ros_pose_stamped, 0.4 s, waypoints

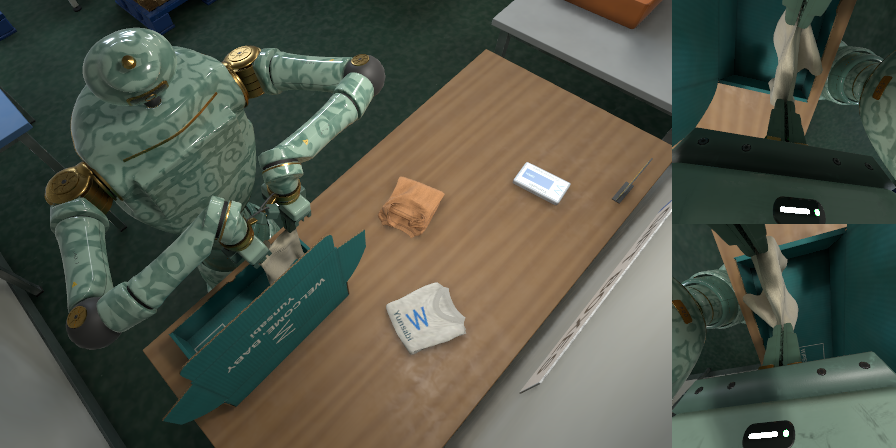R 408 -52 240, 1 13 -99, 100 0 1, 2. L 401 49 240, 0 -13 -99, -100 1 0, 2. Base. Camera 877 -170 1128, -39 29 -87, 71 70 -9
right_pose: {position: {x: 0.4084, y: -0.0519, z: 0.2404}, orientation: {x: -0.704, y: -0.708, z: -0.047, w: 0.043}}
right_gripper: {position: 0.0018}
left_pose: {position: {x: 0.4010, y: 0.0495, z: 0.2400}, orientation: {x: 0.703, y: -0.708, z: 0.047, w: 0.046}}
left_gripper: {position: 0.0022}
base: {forward: 0.0000, left: 0.0000, turn_left: 0.000}

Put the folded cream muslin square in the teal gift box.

right_pose: {position: {x: 0.4087, y: -0.0522, z: 0.2403}, orientation: {x: -0.705, y: -0.706, z: -0.046, w: 0.041}}
right_gripper: {position: 0.0000}
left_pose: {position: {x: 0.4015, y: 0.0506, z: 0.2399}, orientation: {x: 0.702, y: -0.710, z: 0.046, w: 0.045}}
left_gripper: {position: 0.0002}
base: {forward: 0.0000, left: -0.0671, turn_left: 0.000}
